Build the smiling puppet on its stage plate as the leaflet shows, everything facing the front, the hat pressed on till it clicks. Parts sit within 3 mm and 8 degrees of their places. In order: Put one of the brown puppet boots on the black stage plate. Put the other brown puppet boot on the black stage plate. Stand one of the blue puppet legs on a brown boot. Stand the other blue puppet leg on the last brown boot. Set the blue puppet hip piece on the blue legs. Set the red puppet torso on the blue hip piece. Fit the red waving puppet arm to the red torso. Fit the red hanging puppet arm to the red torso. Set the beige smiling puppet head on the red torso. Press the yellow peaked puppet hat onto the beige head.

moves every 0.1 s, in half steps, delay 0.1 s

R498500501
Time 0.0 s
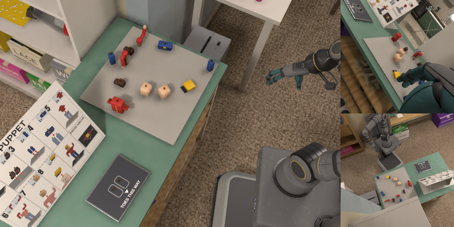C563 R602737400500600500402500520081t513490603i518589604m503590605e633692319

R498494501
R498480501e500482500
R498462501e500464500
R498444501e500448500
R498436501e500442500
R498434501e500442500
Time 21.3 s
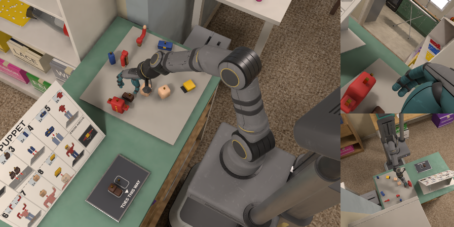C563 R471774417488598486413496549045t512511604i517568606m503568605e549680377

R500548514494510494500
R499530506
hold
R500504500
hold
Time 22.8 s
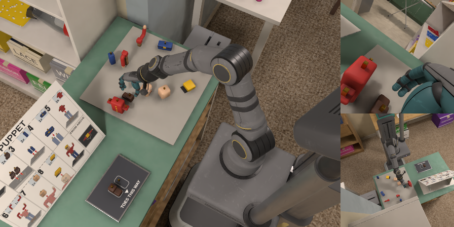C563 R471785418490598483415500553045t512511604i517568606m503568605e546685383

R497536492500502500500
R498530494
hold
R499510498
hold
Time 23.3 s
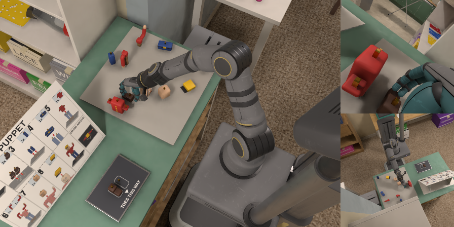C563 R471790417490598483416500554044t512511604i517568606m503568605e548688388

hold
hold
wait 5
Rt500506500i500494500m500494500
Rt500512500i500488500m500489500
Ri500488500m500488500
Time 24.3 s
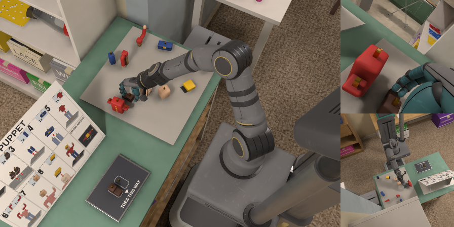C563 R470790417489598483416500554036t512515604i517563606m503563605e548688389

Rt500510500i500494500m500495500
Rt500497500i500496500m500496501
Rt501508498i500493498m500499499
Rt502523492i500483494m500493498
Rt505539481i499474488m500487495
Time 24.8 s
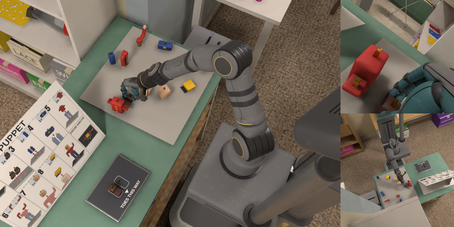C563 R470790417490598483416500554020t513522604i518554605m504555604e548688389

R500484500501498502500t505538480i499473487m500487495
R500458500506498506500t504532486i498477490m500489496
R502422499512488511500t503524491i499482493m501492497e533464465
R503392498520476516500t503520494i499485495m501493498e548454456
R502378496525458517500t503516495i497489496m501496498e551454449
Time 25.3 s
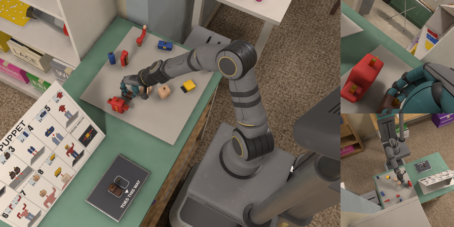C563 R470780417486598488413493549018t512523604i520553605m504555605e552684385

R502380492530444517500t502512497i497491497m500497499
R500394481530434514500t502510497i498492497
R499408465530428510500t502509498i500493498
R496434448527424505500t502511497i500491497
R493462433522422501500t502516496i500489497m500496499
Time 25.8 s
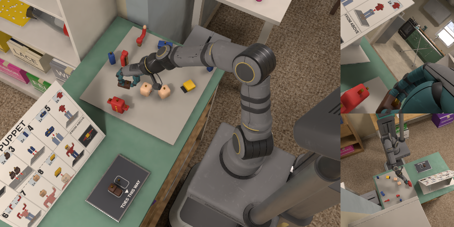C563 R470760412479598500402479506020t513522604i518554605m504554604e560677376

R492490424516420495500t502519494i499487495m500495498
R492508420514420491500t502521493i499486495
R492518420511420491500t502519494
R492522420510420489500
R493524422508420490500t502513496i500490497m500497499
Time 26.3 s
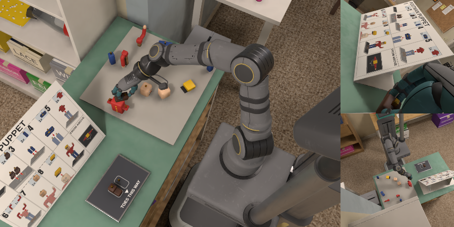C563 R469760397483599499413485453019t513522604i517553605m503554604e557679378

R493524422508420490500t501512497
R492524424508420490500i500491498
R492522424508418490500t501512497m500498499
R492522427507418489500
R492520427505420490500t501511497i499492497
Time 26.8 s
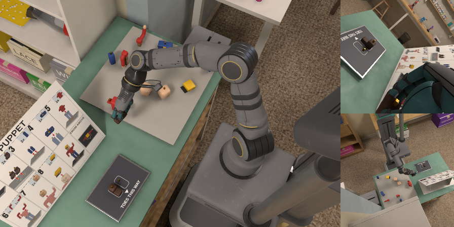C563 R468765381491600498451494413020t513522604i518553606m503555604e548684383

R493520429505420490500t501510498m500498500
R493520429505420490500
R492522427508420490500t502511497
R492522427508420490500t502514496i500491497m500497499
R492520427509420487500t502516496i500490497m500496499
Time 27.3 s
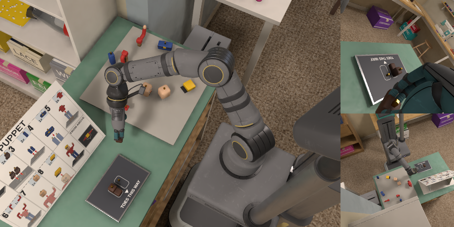C563 R467769367499600500503500400020t513522604i517554605m503554605e535692384

R492520427509420487500t502517495i500488496m500495498
R492520427508420486500t502518495i499487496
R492522427509422485500t502516495i499488496m501496498
R492522424509422485500t502517495
R493524422510424486500t502516495
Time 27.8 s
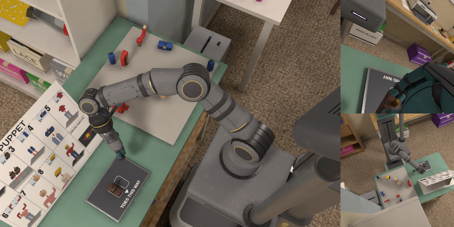C563 R466773353506600507555502417019t513522604i517554605m504554605e520703375

R494526419510430486500t501510497i500491497m500498499
R494530416510438489500
R495538425506452491500t501513497i500490497m500497499
R496546441505468492500t502517495i500488496m500496499
R497542462501482494500t502522493i499485495m500494498
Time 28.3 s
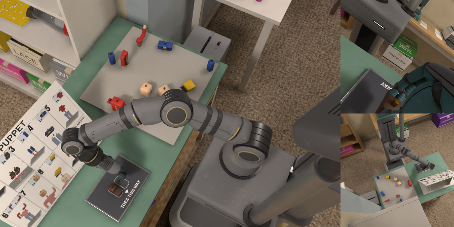C563 R465780338509598516583501445019t513522604i518553605m504554605e509713361

R499528479t502515496i499489497m500496499
hold
Rt502514497i500490497m500497499
Rt502512497i500491497
Rt501511497i500492497m500498499
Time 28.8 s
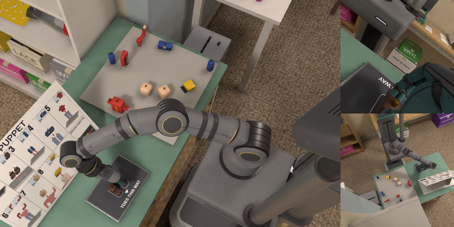C563 R464784335510598516585500448019t513522604i518553606m504554605e508717359

Rt501509498i500493498
Rt501508498
Rt501509498
R502498503t501510497i499492497
hold
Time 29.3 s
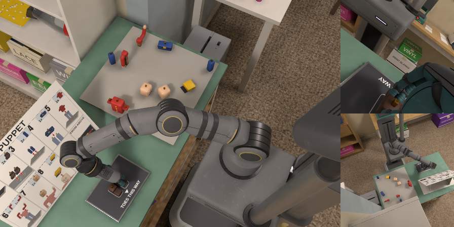C563 R464784335510598516585500448020t513522604i518553605m504555605e508717359

hold
Rt502513497i500491497m500497499
Rt502517495i500488496m500496498
Rt502519494i499487495m500495498
hold
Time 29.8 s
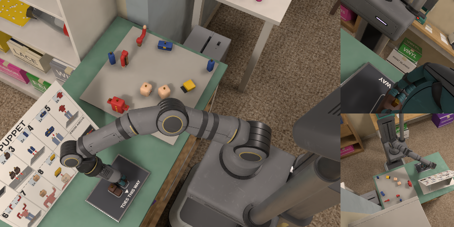C563 R465784335510598516585500448019t513522604i518553605m503554604e508716359

Ri499486495
R501504502497502499500
R504508502
R504512502t502518495i500487496
R503514501t502517495i499488496
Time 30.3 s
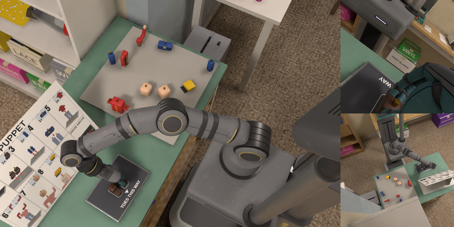C563 R465785335511598515585499447019t513522604i518553605m503554604e508717360

R503516501498500501500t502516496
R500518500t502515496i499489496m500496499
R501518502t502513497i500490497m500497499
R501516502
R501512502t502512497i500491497
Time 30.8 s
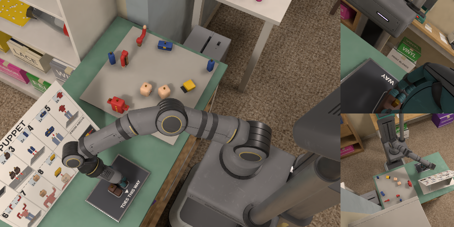C563 R465788335510598514585499447019t513522604i517553605m503554605e508718360

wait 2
Rt501512497
Rt500506499i500496499m500499500
Rt500499500i500501500m500501500
hold
Rt500498500i500502500m500502500
Rt500498500i500502500m500503500
Rt500497500i500503500m500504501
Rt500492500i500510500m500512501
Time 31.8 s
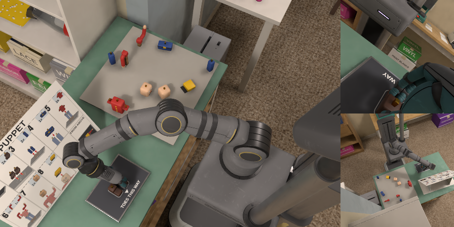C563 R465789335510598514585499447024t513519604i518556605m503556604e507719360

Ri500510500m500514501
Rm500515501
Rt500498500m500512501
hold
hold
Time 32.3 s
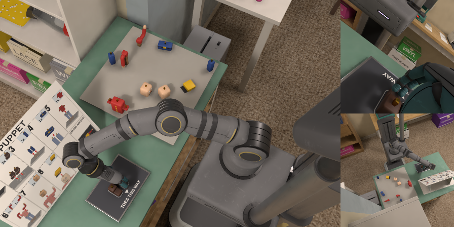C563 R465789335510598514585499447044t513512604i518566605m503570604e507719360

R503486505m500503501
R510462512m500502501
R526448538500506500500m500498501
R551448570500512500500m500495500
R574460602500526500500m500494500
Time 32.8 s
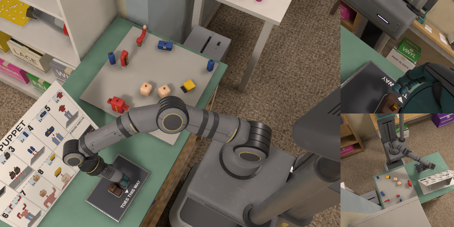C563 R467784338510598514584499446045t513512604i518567605m503572606e511712364

R590470623500542500500
R597478635502558499500
R602482639501568497500
R603484641501574497500
R604484642499576498500
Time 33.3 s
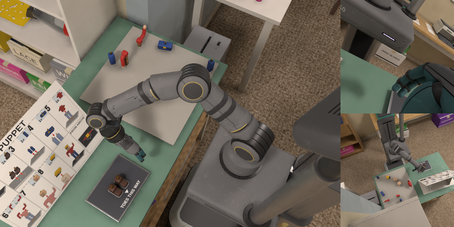C563 R484778362514598511563500422042t513512604i518567605m503567606e529695381

R604486642499578498500
R603486641499578498500
R605486640501576497500
R602486639502576499500
R603486641502576499500
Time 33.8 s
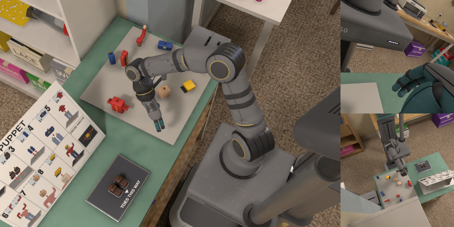C563 R503776390518598502515499401042t513512604i518567605m503567606e549687387

R602486639502576499500
R603486641501576497500
R605486640501576497500
R605488640499576498500
R605486640500576500500
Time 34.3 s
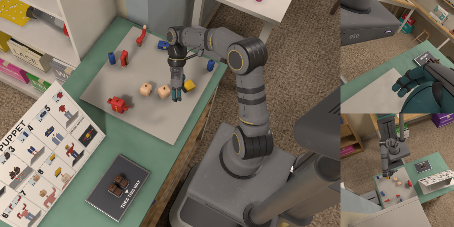C563 R523773417517598493463500407042t513512604i518567605m503567606e561688393

R601488637502572499500
R600488633502566499500
R592490624502554499500
R583494609502540499500
R568504589502524499500
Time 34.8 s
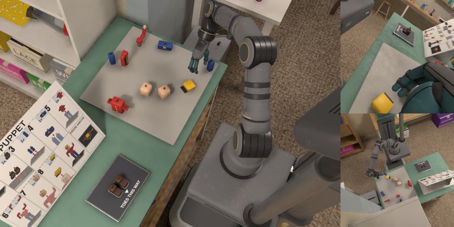C563 R542771444512598486426500433042t513512604i518567605m503567606e570696401

R551516570500514500500
R533520545
R518516524
R506508510502500499500
hold
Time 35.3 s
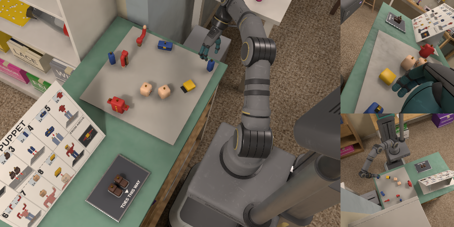C563 R550773455511598484421499439042t513512604i518567605m503567606e572705407

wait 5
R497498499
hold
hold
R499500498
hold
hold
R502518496
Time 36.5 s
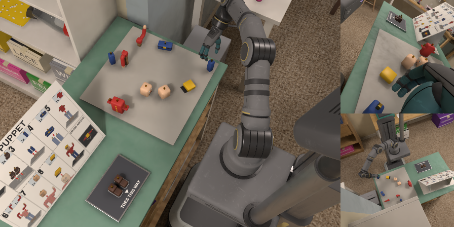C563 R550773455512598485421500439042t513512604i518567605m503567606e572704407

R506536494498502501500
R506550491
R508552490
R506546491
R505536492
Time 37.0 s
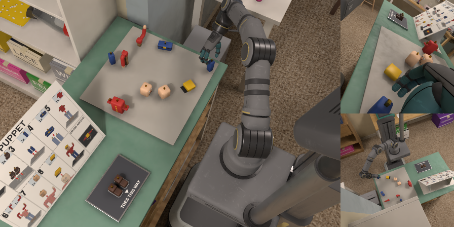C563 R551781454511598484420499440042t513512604i518567605m503567606e573707408

R502524496
hold
hold
hold
hold
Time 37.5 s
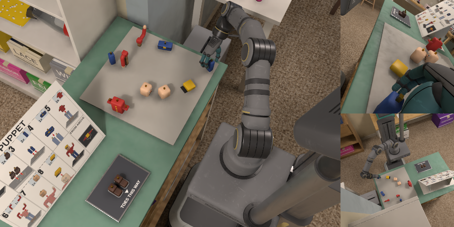C563 R552785453511598484420499440042t513512604i518567605m503567606e573707408

Rt500502500i500497500m500497500
Rt500508500i500492500m500491500
Rt500512500i500488500m500488500
Rt500511500i500489500m500489500
Rt500504500i500495500m500494500
Rt500503500i500497500m500497500
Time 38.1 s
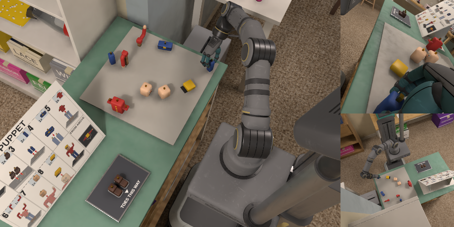C563 R552785453511598484420499440020t513522605i518555606m503555606e573707408

Rt501507498i500495498m500497498
Rt502523492i499485495m500492497
R499494498t504534483i499477490m501488494
R499472498t503531485i499479491
R496446493t503530486
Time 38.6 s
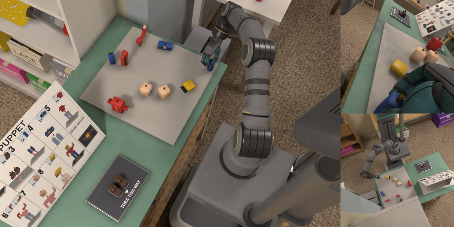C563 R552784453511598484420499440016t513525604i518553605m504554605e573707408

R476428470t503527488i500480492m500489495
R453426440499496498500t502525490i503482494m500491497
R426442405500492500500t501522492i502484495m500492498
R408462381500488500500t501519494i497488496m500493498
R399478365500488500500t501514496i498491497m499494498
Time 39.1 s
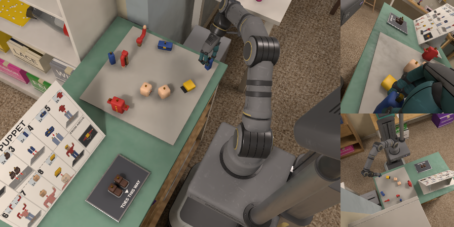C563 R543772441512598485422500437017t512524604i518553605m504554606e571693398

R394488359499486498500t502510497i499493498m499496498
R392492358497486499500t502507498i500495498
R390494356497484499500t501506499i500496499m500498499
R390494356498484501500t501508498m500498499
R392494355498484501500t501514496i500492498m500496499
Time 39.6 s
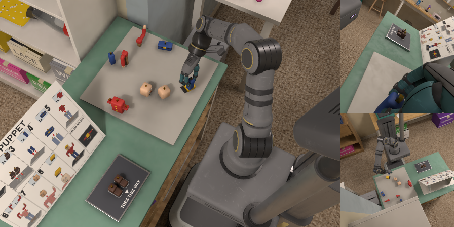C563 R524770416514598486428500431018t513522604i518553605m503553605e564681384

R393494357498486501500t502519494i499488496m500494498
R393494357498486501500
R393494357498486501500t502519494m501493498
R393492357498484501500t501518494i500488496
R392492358498484501500t501517495m501494498
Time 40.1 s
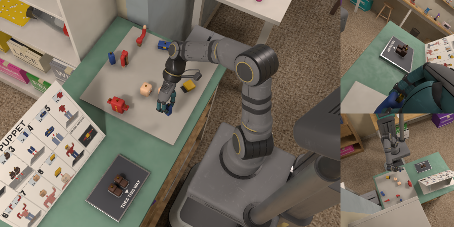C563 R504769388515598487435500424017t513524604i517553605m503553605e558677375

R392492358498484501500t501516495i500489496
R392494358498486501500t501515496i500490497m500495498
R393494357498486501500t501513496i500491497
R393494360499486503500t501512497i500492498
R397494364499488503500t501511497i499493498m500496498
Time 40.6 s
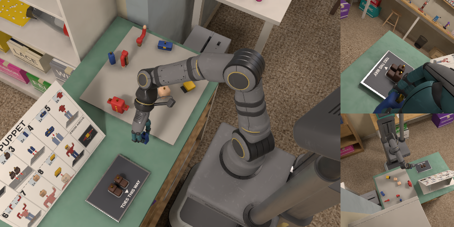C563 R483768360517598489444500417017t513523604i518553605m504553606e549679373

R406498377
R418502393498496501500t501510498i499494498
R437516419498498501500
R456528445t501512497i500493498m500496499
R475526471
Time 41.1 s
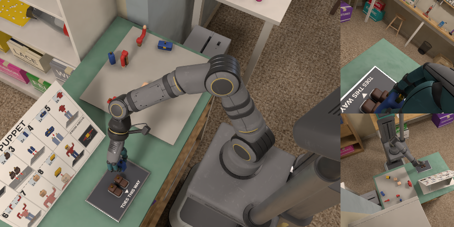C563 R467768338517598489448500414018t513523605i517553605m504553605e537684372

Rt501511497
R495506496
Rt500510497i500494498
Rt500509498m500497499
hold
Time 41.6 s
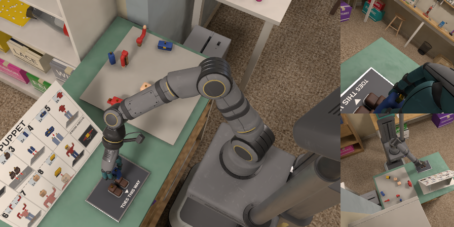C563 R465771335516598489448499414018t513523604i518553605m504553606e535686372

Rt501511497
Rt501512497i500493498m500496499
R502500503
Rt501512497m500496498
hold
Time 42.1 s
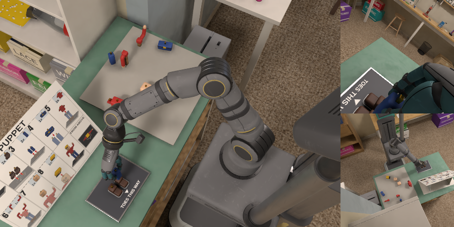C563 R465771335516598489448499414018t513523604i518553605m504553606e535686372

hold
R500502500501500502500
R499506498502500503500t501513497i499492498
R499512498t502514496
R499514498502500503500m500495498
